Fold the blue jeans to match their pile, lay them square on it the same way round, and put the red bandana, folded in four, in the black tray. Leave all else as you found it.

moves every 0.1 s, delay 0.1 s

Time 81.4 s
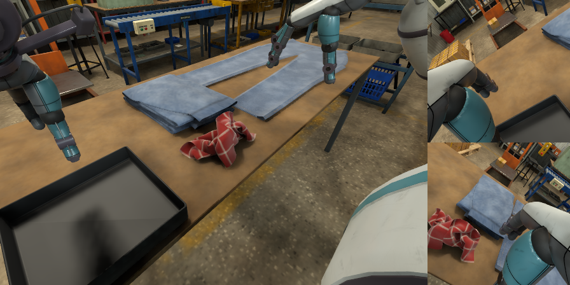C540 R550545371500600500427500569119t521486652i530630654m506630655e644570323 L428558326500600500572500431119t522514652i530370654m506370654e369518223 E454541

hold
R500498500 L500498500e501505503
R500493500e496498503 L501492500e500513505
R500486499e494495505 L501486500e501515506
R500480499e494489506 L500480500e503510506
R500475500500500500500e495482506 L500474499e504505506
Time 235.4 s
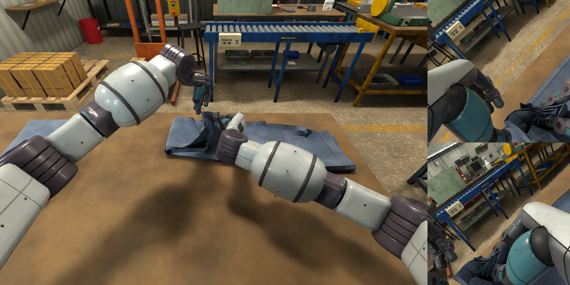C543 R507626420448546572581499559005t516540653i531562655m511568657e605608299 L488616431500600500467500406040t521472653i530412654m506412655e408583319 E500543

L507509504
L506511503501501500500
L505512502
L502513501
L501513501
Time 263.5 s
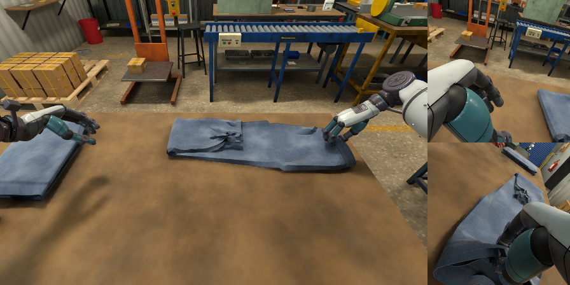C543 R618631396491600500400491499001t522555649i528577654m506576653e640568293 L403605375565573521530500405045t521475653i530409655m506409655e333569232 E500543

R488469501500500502500e505488499
R486469501500500502500e505488497 L500500500
R485469500500501503500
R484471501
R483472501500500502500
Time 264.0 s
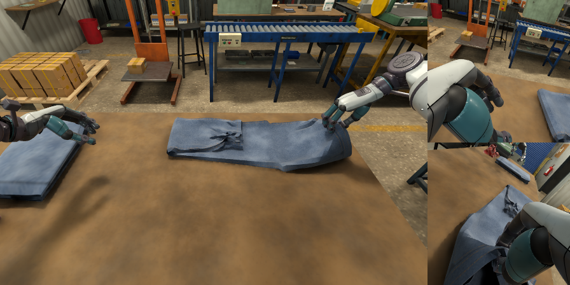C543 R611616396488599500401488500001t522555649i528577654m506576653e642563292 L403605375565573521530500405045t521475653i530409655m506409655e333569231 E500543

R481473501500500500500
R479473500500500499500
R478472501500500498500t504525488
R477473501500500498500e499487504
R476474501500500498500
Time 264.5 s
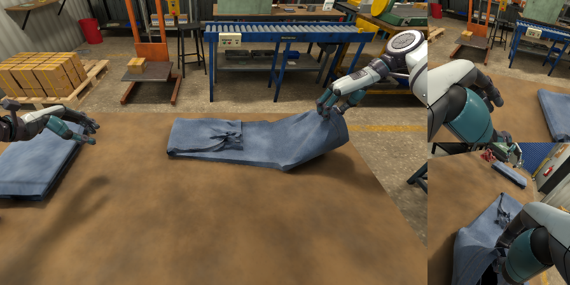C543 R601602397489599500401489500001t522555650i528577654m506576653e643559292 L403605375565573521530500405045t521475653i530409655m506409655e332569231 E500543

R475474500500500498500i501476491m501492497
R474476500500500498500
R473477500500500498500
R473480500500500497500
R473481500500500497500e494490508
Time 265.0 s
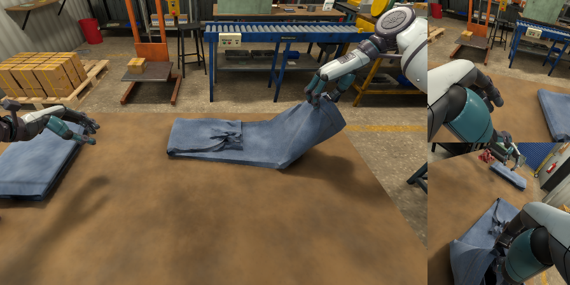C543 R588590397494600500400494500001t523555650i530576654m506576653e641554295 L403605375565573521530500405045t521475653i530409655m506409655e332569231 E500543

R472483501500500496500e493489509
R471484500500500495500e492488510
R469486500500500494500
R469485500500500494500
R468487500500500494500
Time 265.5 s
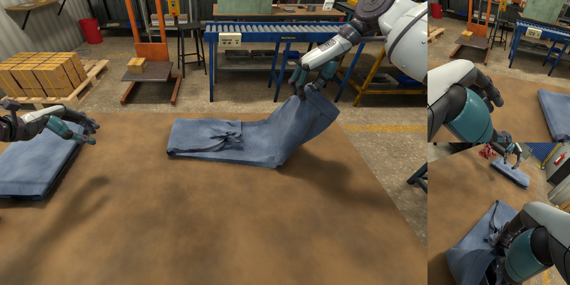C543 R574582397503600500400503500001t523555650i531576654m507576653e637549300 L403605375565573521530500405045t521475653i530409655m506409655e332569231 E500543

R468488500500500493500
R467487501501500493500
R466489500501500493500t503526487e483486516
R465490500500500494500e482486515
R465490500500500494500
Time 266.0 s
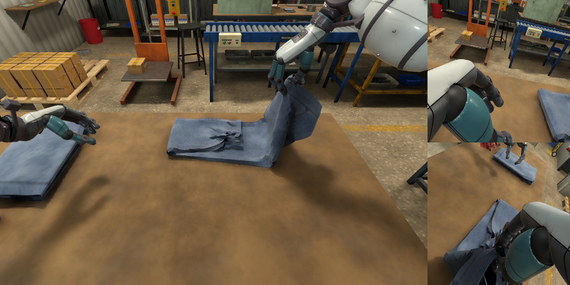C543 R558577397515599500401515500001t523555650i531576654m507576653e630544307 L403605375565573521530500405045t521475653i530409655m506409655e332569231 E500543

R467492500500500494500
R469495500500500494500
R475496500500500495500
R481496500501500496500
R490497500
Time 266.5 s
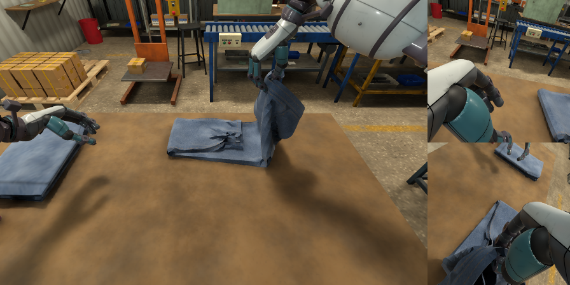C543 R543574397525597499403525500001t523554650i531576654m507575653e620540314 L403605375565573521530500405045t521475653i530409655m506409655e333569231 E500543

R496499499
hold
hold
hold
hold
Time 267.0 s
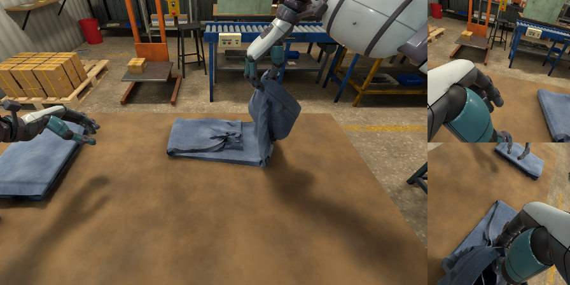C543 R541574397526597500403526500001t523554650i531576654m507575653e618539316 L403605375565573521530500405045t521475653i530409655m506409655e332569231 E500543

hold
R500499500
hold
hold
hold
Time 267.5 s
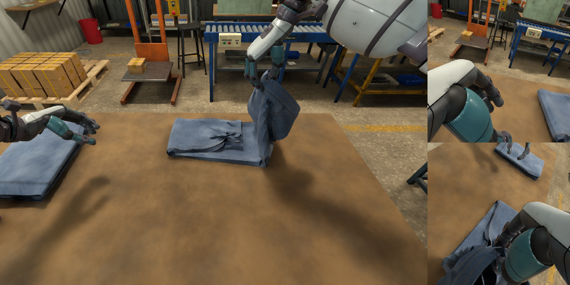C543 R541574397525597500403525500001t523554650i531576654m507575653e618539316 L403605375565573521530500405045t521475653i530409655m506409655e332569231 E500543

hold
hold
hold
hold
hold
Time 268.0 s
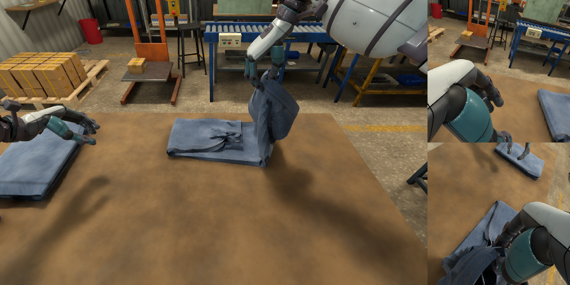C543 R541574397526597500403526500001t523554650i531576654m507575653e618539316 L403605375565573521530500405045t521475653i530409655m506409655e333569231 E500543

hold
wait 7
R493500500500500497500
R485500500500500494500e486491509
R475502500500499490500e476487514
R470503500500499486500e468487517
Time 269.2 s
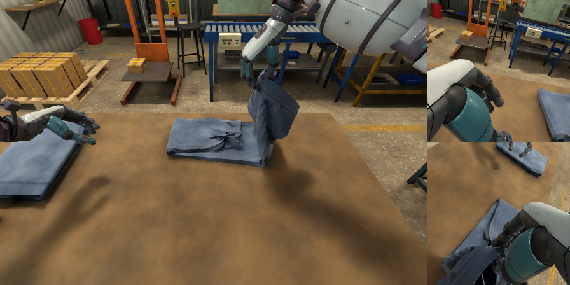C543 R538574397530595500405530500001t523554650i531576654m507575653e615537317 L403605375565573521530500405045t521475653i530409655m506409655e332569231 E500543

R465505501500500484500e461486519
R464508501500500483500e457486519
R464509501500500483500t503527487e454486518
R465509500501500483500
R467511500501500483500
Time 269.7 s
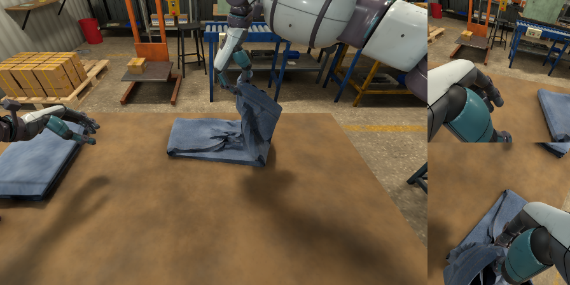C543 R522578398556583499417556499001t523554650i531575654m507575653e596531326 L403605375565573521530500405045t521475653i530409655m506409655e333569231 E500543

R467512500501499484500i499477491m500492497
R468513500500499485500
R469515500500499486500
R471517500500500487500i498477491
R472519500501500488500e455503505
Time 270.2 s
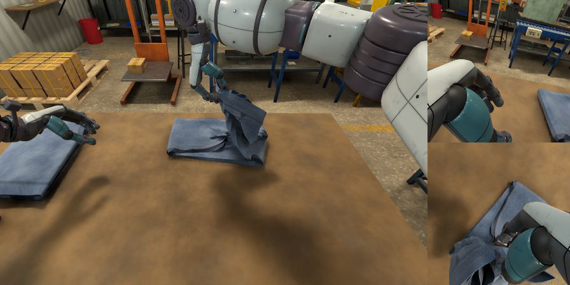C543 R507584398576565500435576499000t524554651i532575654m506575653e571529332 L403605375565573521530500405045t521475653i530409655m506409655e333569232 E500543

R473522500501500488500e453505504
R473524500501499488500t503528486i498477491e451509503
R473526500500499488500e450513500
R474526500500499488500
R475526500501500488500i499476491
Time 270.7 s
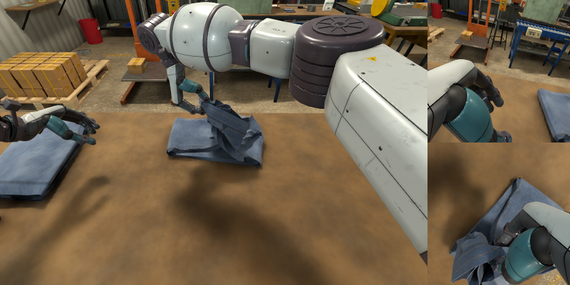C543 R495595398588548500452588499000t523554651i530575654m506574653e547533334 L403605375565573521530500405045t521475653i530409655m506409655e333569231 E500543

R477527499501500489500e453528494
R478527499500499492500m500493497
R479528499500499495500t503529486
R481525500501499496500
R484524499501499497500t503530486m500493497
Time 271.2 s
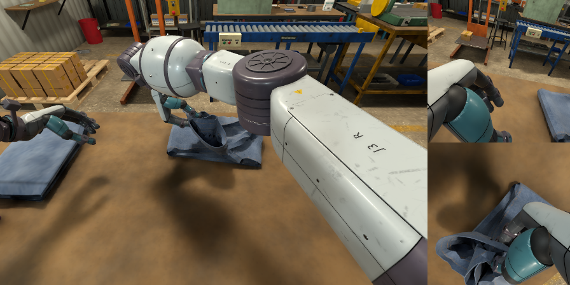C543 R484608398594535499465594500000t523553651i531574655m506574653e524545330 L403605375565573521530500405045t521475653i530409655m506409655e332569231 E500543

R487520499500499498500i498476490
R491514499m501492497
R495508500500499499500t503530485
hold
Ri500475490
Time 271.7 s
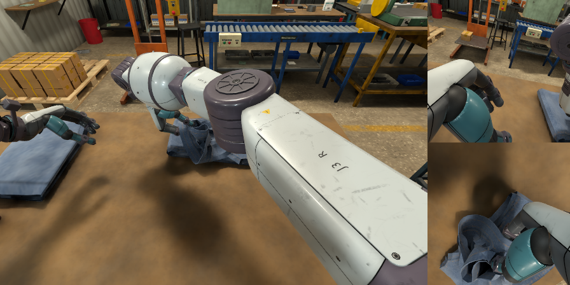C543 R479615398595531500469595499000t522554651i529575655m506573653e512552326 L403605375565573521530500405045t521475653i530409655m506409655e333569231 E500543

hold
hold
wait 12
R498502500500500501500
R496505500500500502500
R493507501500500503500
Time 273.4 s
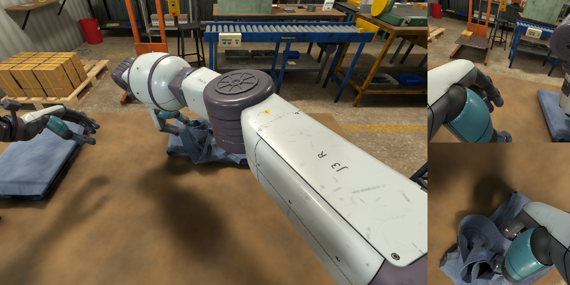C543 R479616398595532501468595499000t524554651i532574655m506573653e512552326 L403605375565573521530500405045t521475653i530409655m506409655e332569231 E500543

R492509501500500504500
R490511501500500504500
R490512501500500505500
R489511500500500506500
R490510501501500506500
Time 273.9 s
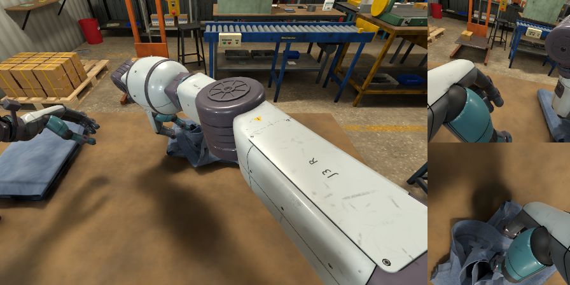C543 R474621399592538500462592499000t524554651i532574655m506573653e509555325 L403605375565573521530500405045t521475653i530409655m506409655e332569231 E500543

R491510500501500506500
R491510500500500507500
R492508500500500507500
R494506500500500505500
R497503500500500503500
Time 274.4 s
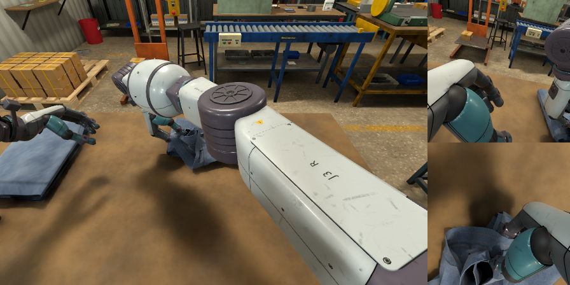C543 R469626399588548500452588500000t524554651i532574655m506573653e510556325 L403605375565573521530500405045t521475653i530409655m506409655e332569231 E500543

hold
hold
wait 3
R499499500
R498498500t501517492i497485494m500498498
R497497499500500501500t499492500i497503499m499509501
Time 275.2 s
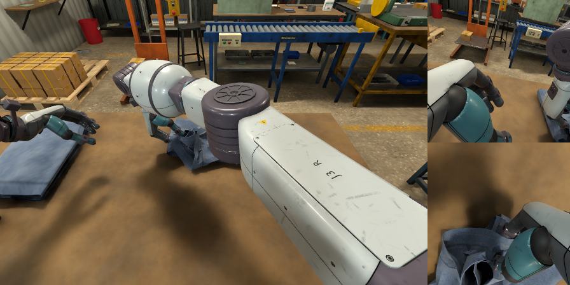C543 R469627399587550500450587500000t524554651i532574655m506573653e511557325 L403605375565573521530500405045t521475653i530409655m506409655e332569231 E500543

R497497499t498474502i498515500m499516502
R498497500500499502500t499470502i499517500m500516502
R498498500t499474501i500517500m500511501
R499498500t500490500i500510499m500504500
R498498500500500501500t500499500i500506499
